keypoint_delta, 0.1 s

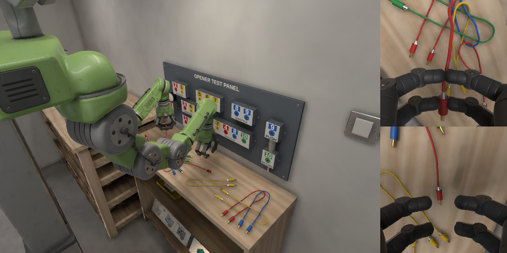R 45 701 904, 0 100 -1, 61 1 79, 25, tips 18 -20 130, 18 20 131, -18 20 131, -18 -20 131. L -171 669 1109, 0 100 0, -98 0 -19, 0, tips 19 8 130, 18 -5 131, -18 -11 129, -18 11 129. Base. Camera 805, -3 51 86, 100 6 0

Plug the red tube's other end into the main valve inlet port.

R500502500500501500500501500i500500499m500500499r500500499 L500500500500500500500500500t500490493i500515489m500513492r500487492 B500500500
